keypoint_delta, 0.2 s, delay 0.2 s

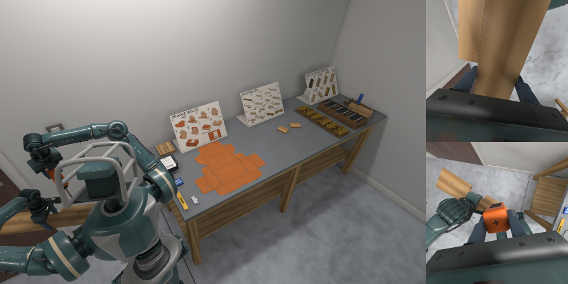R -737 754 686, -17 98 14, 61 -1 79, 42. L -832 1025 607, 1 100 0, 14 0 -99, 76. Base. Camera 1193, -1 65 76, 100 2 0

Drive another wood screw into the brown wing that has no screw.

R501499500505500507493500492 L501498500497500510500499490 B596513512
